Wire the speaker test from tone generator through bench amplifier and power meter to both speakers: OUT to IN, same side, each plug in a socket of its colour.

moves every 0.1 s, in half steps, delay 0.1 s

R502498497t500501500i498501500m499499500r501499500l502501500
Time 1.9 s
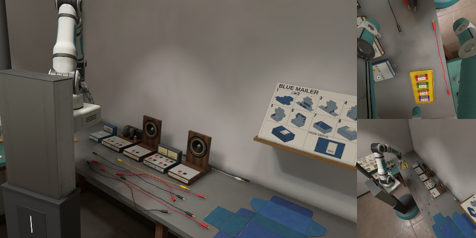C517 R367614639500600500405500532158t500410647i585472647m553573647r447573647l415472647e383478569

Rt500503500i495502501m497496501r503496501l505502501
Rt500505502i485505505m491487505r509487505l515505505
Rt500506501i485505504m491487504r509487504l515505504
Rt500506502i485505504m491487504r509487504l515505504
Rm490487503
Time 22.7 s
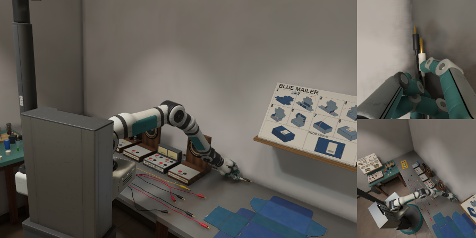C517 R609688604578557525438566542022t500520615i517495647m485485589r490513646l484495647e504583537

Ri498500499
Ri505499499
hold
Ri505499500
hold
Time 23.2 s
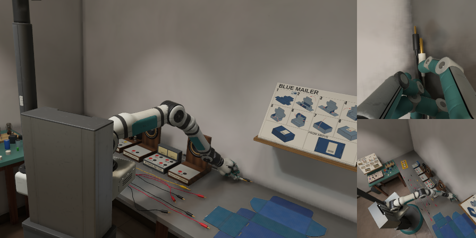C517 R609688604578557525438566542022t500520614i520494646m485485589r490513646l484495647e504583537

hold
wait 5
R507496500
R513496502501498498500
R512502501
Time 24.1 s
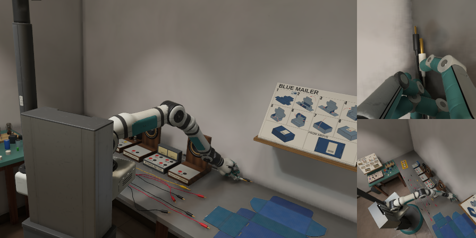C517 R609688605578557525438567542022t500520614i521493646m485485589r490513646l484495647e505584537

R507508500
R503512500500500500500
R498512499
R495506497500502500500
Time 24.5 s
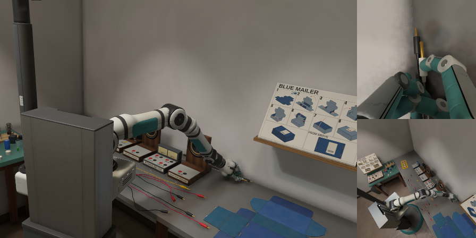C517 R612690605578556526438567542022t500520614i521493646m485485589r490513646l484495647e506587537

R492500494
R488500489500504500500
R484498484500506500500
R484498481500508500500i502500501
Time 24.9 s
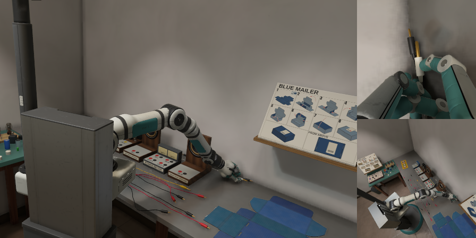C517 R610691604579556524439567543022t500520614i520493646m485485588r489512646l484495647e505586537

R482498480500508500500
R482498480500508500500i502500501
R482498480500508500500i502501500
R482500480500510500500i502502500
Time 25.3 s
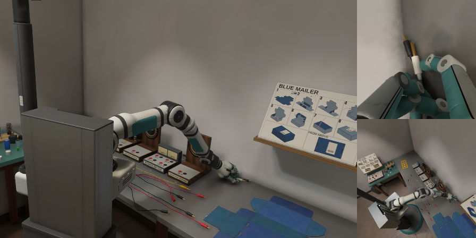C517 R607690600580556520441567546022t500520614i521492647m485485589r490512646l484495647e504583538

R484500484498508499500
R488498486500506500500i502503501
R491498491i503502501
R495498494500502500500i503502501
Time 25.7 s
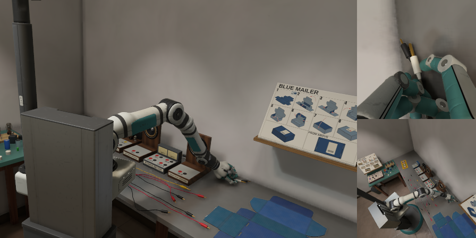C517 R604690596581556516444567550022t500520615i521493646m485485588r490512646l484495647e503580538

R497500498
Ri504501501
hold
Ri504501502
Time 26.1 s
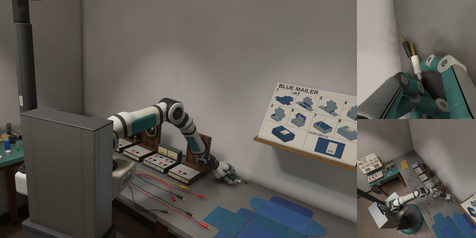C517 R604690596581556515445567550022t500520614i521493646m485485588r490512646l484495647e503580538

Ri504500502
hold
hold
hold
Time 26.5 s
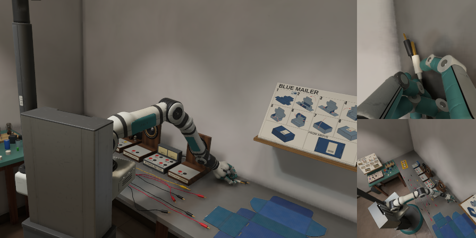C517 R603690596581556515445567550022t500520615i521493647m485485588r490512646l484495647e503580538

hold
Ri505501501
hold
hold
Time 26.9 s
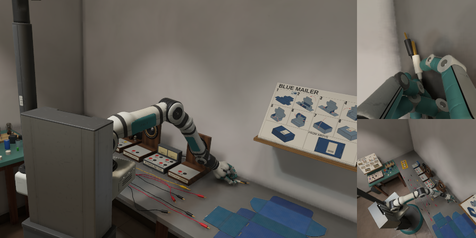C517 R603690596581556515445567550022t500520614i521493647m485485588r490512646l484495647e503580538

R501502498500502500500
R500506500499504502500
R502510501499506502500i504502502
R504512501502506501500i504503502
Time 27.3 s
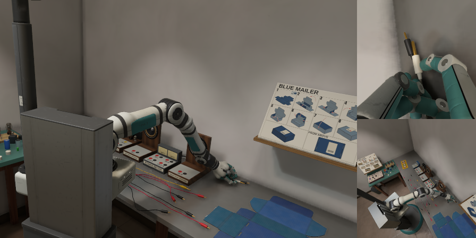C517 R603691596581556513445567550022t500520614i521492646m485485588r490511646l484495647e503581539

R503512500502504501500i504506502
Ri505509503
Ri506509503
Ri507509502
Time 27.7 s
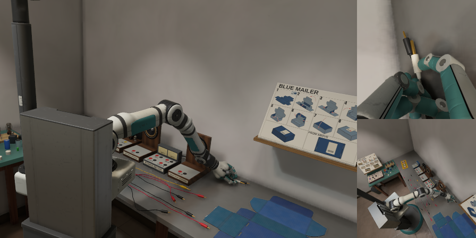C517 R604691597582556511447567552021t500520614i519490646m485485588r490509645l484495647e502583539

R502510497i510508502
Ri502511501
Ri497512500
hold
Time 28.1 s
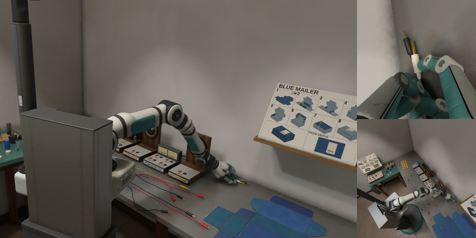C517 R604691597582556511447567552021t500520614i518491647m485485588r490509645l484495647e502583539

Ri497512499
Ri499512499
Ri502511499r502508503
Ri505509500r503511504
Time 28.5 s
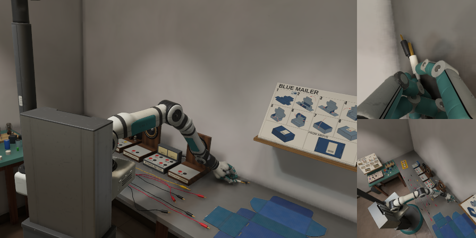C517 R604691597582556511447567552021t500520614i512495646m485485587r489509645l484495647e502583539

Ri510508500r504513504
Ri509507500r503514504
Ri509506500r502516505
Ri511504502r501518505
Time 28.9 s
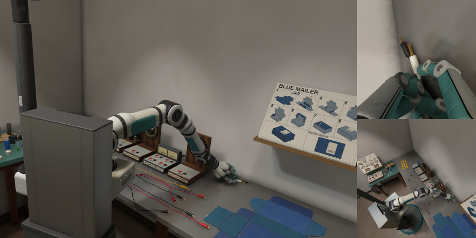C517 R604691597582556511447567552021t500520614i513497645m485485588r491510645l484495647e502583539

Ri512501504r499509503
R498512496i511499505r499504502
Ri503499504r502498501
Ri493501500r509490492
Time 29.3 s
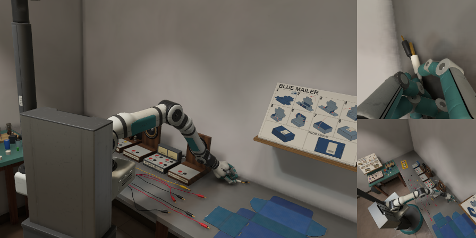C517 R604691597582556511447567552021t500520615i514497644m485485587r491510645l484495647e502583539

Ri488504493r510491492
Ri488506492r510491492
Rr510492491
Ri492505494m504498508r512493491
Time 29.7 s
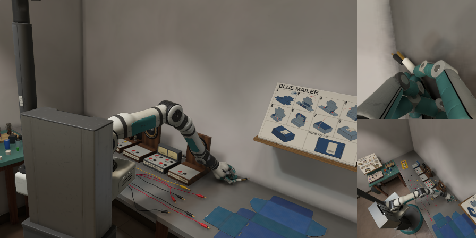C517 R604692597582557511446566552016t500520614i507496642m485485588r495503641l484494647e502584539

Ri492504494m504499509
Rm505500510
Rm506500511
Ri492505494m506501513
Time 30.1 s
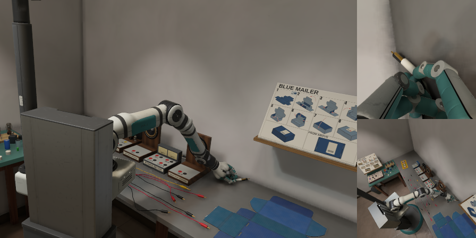C517 R604692597581557511446566552016t500520614i507495642m485484588r495503641l484495647e502583539

Rm506501513
hold
Rm504498506
Rm504498507
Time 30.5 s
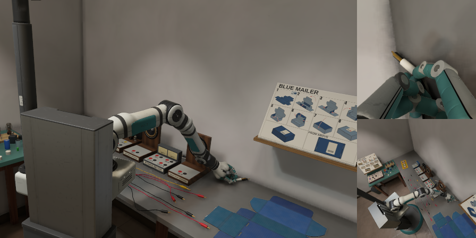C517 R604692597581557511446566552015t500520614i507495642m485485589r496503641l484495647e502583539

Ri491506495r509491491
Ri489508491m504499508
Rm505499510
Rm505500511
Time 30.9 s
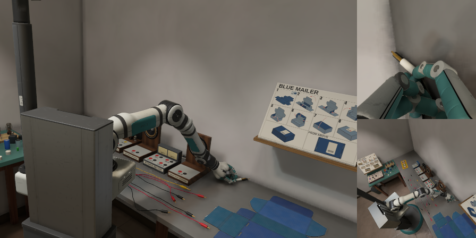C517 R604692597581557511446566552015t500520614i506495642m485485588r495503641l484495647e502583539

Rm506501512r510492490
hold
Ri490507492r511492490
hold
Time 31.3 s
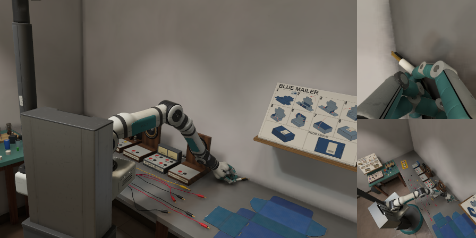C517 R604692597581557511446566552016t500520614i506495642m485485588r495503641l484495647e502583539

Rm503498506
Rm504498507
hold
Rm504499509
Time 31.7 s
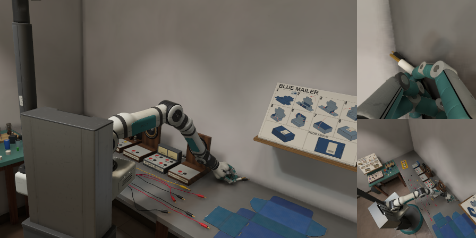C517 R604692597581557511446566552016t500520614i506495642m485485588r495503641l484495647e502583539

Rm505499510
Rm505500511
hold
hold
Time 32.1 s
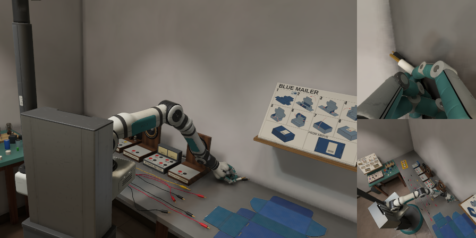C517 R604692597581557511446566552016t500520614i506495642m485484588r495503641l484495647e502583539

R501498496
R502492494
R505484489500502500500
R509478484500504500500m503498505
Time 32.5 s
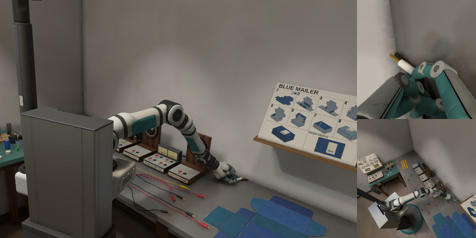C517 R604692596581557511446566552016t500520614i506495642m485485589r495503641l484495647e503583539

R515478476500508500500m503498504
R520480468500512500500
R526488460498516499500
R534496453500520497500
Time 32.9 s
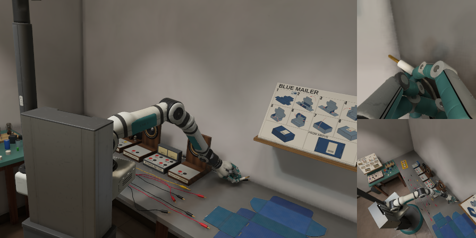C517 R609688589582557504451567556016t500520614i506495642m485484588r495503641l484495647e504581537

R535502451500520500500
R533502454500520500500
R525504461500518500500
R519508470500514500500
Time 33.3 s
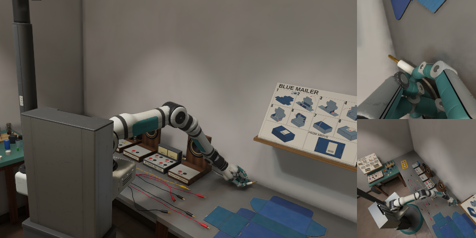C517 R616689580582557493459567562016t500520614i506495642m485484587r495503641l484495647e506584535

R513506482501510498500
R505506489
R502502494498502499500
hold
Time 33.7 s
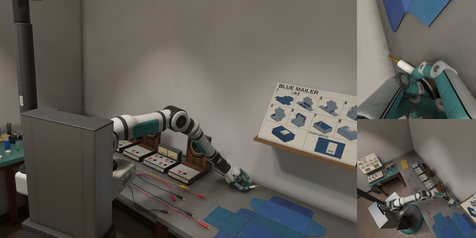C517 R618690576581557488463567565016t500521614i506495642m485484588r495503641l484495647e508588534

hold
Ri504499501r498504502
Ri506498500r496505500
hold
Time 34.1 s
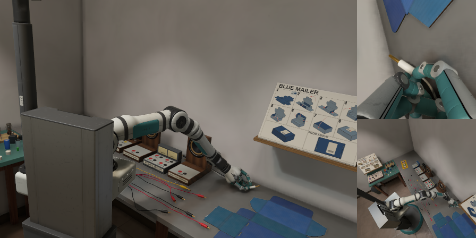C517 R618690576581557487463567565017t500520614i508495642m485484587r495505641l484495647e508589534

Ri507498501m503499506r496505501
Ri507499504r496507504
Ri503501503r498505504
Rr500503503
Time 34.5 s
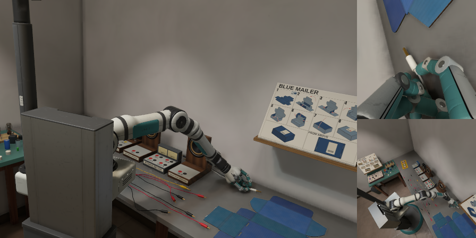C517 R618691576581557487463567565022t500520613i515493644m485485588r490512644l484495647e508589534

Ri500501502r500502503
Ri500501502
Rr500500501
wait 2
R500494497502500514500
R504490498506500526500
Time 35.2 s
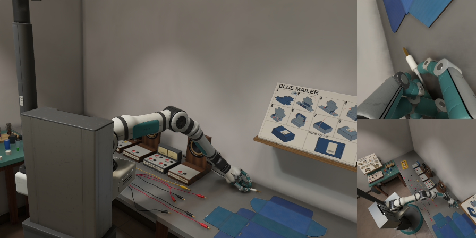C517 R618691576581558487462566565023t500521614i515495647m485484587r490513647l484495647e508588534

R512488497505500521500
R517492497
R510500497500500500500
R501504498499500494500
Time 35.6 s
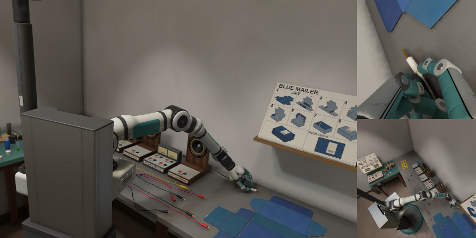C517 R621690576573567489455560566023t500521613i515495647m485485587r490513647l484495647e510587532

R497508498498500486500
R496510499497500483500
R497510500499498484500
R497510500498498489500i502502500r501502500
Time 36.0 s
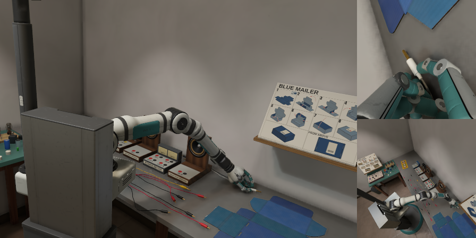C517 R621691576578561488460564565023t500521614i514494646m485484587r490512646l484495647e509590533

R498508499499500494500i504504501r501505501
Ri506506502r502508503
Ri508508503r503511504
Ri509508503r504512504
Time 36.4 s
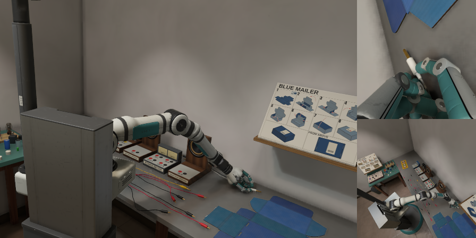C517 R621692576582557488463567565022t500521613i514493646m485485587r490510645l484495647e509592534

Ri510508503r503513504
hold
hold
Ri487504493r507488492
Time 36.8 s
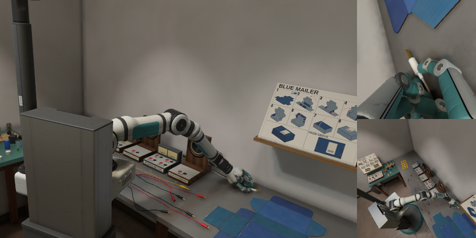C517 R621691576582556488464567565022t500521614i515495647m485484587r493513646l484495647e509592534

Ri487504492
Ri488504493
Ri498504498r504498497
Ri498505498m504499508r505499498
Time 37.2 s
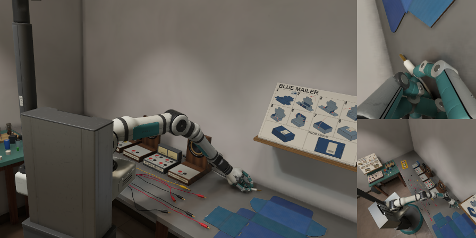C517 R621692577581557488463567565018t500521613i508495643m485484587r494505643l484495647e509592534

Ri497505498m505499510r505498498
Ri496504498m505500512r505497497
hold
hold
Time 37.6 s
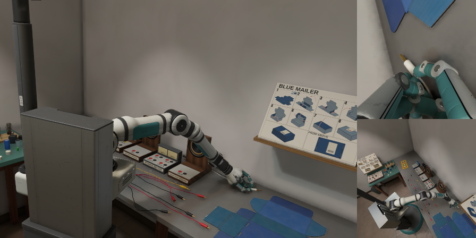C517 R621692576581557488463567565018t500521614i508495643m485484588r494506643l484495647e509592534

Ri488507491m504498508r509491491
Rm505499509
Ri489507492m504499509
Rm505500511r509492492
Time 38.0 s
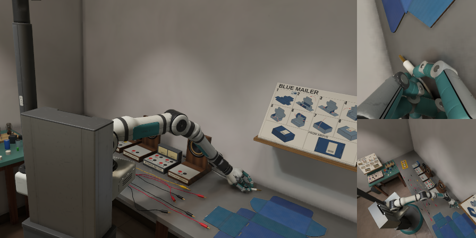C517 R621692576581557488463566565017t500520614i507495643m485484587r494505642l484495647e509592534

Rm506501512
Rm506501512
hold
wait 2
R497492493
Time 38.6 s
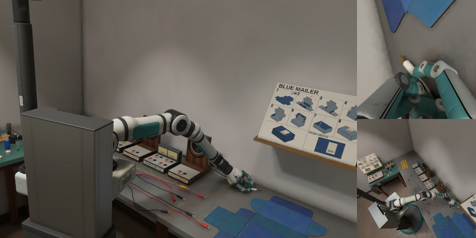C517 R621692576581557488463566565018t500521614i507495643m485484588r494505642l484495647e509592534

R499482487
R503466478500500497500m503499506
R503454468
R499452453500500497500
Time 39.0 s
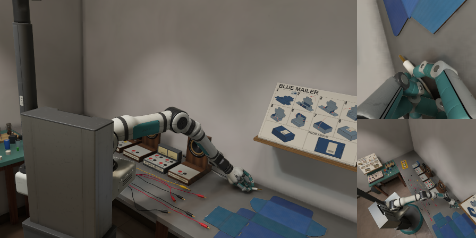C517 R622689574582557488463567565017t500521613i507495643m485485588r494505642l484495647e509588533

R495456438499500494500m503499505
R493464424499500492500
R493470417500500490500
R491472413500502490500
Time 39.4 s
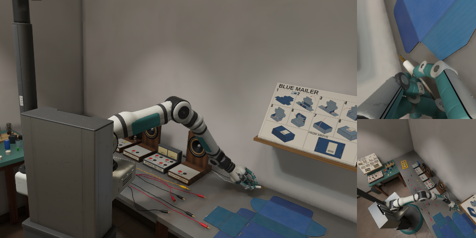C517 R621680561584553488466569564018t500521613i507495643m485485587r494505642l484495647e510574527

R491472413497502490500
R490466414497500490500
R486460416498500489500
R481450423498502489500
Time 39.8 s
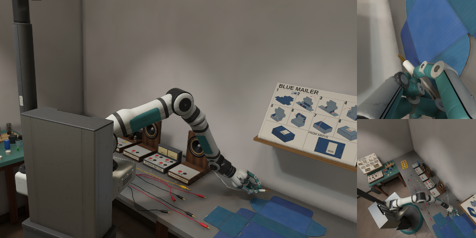C517 R619673540588546487471572563017t500521613i508495643m485485586r494505642l484495647e511561517

R477440432498502489500
R472428443499500487500
R469420453498500489500
R467414464498502489500
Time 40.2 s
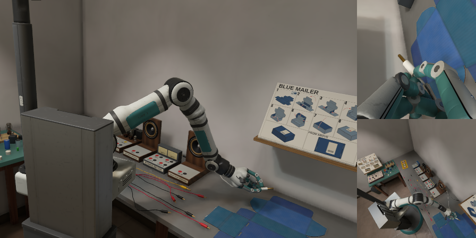C517 R614659527591538487478575563017t500521613i508495643m485485587r494505642l484495647e506547510

R464410472498502489500
R461408475498500489500
R461408479497500488500
R458406487497502488500
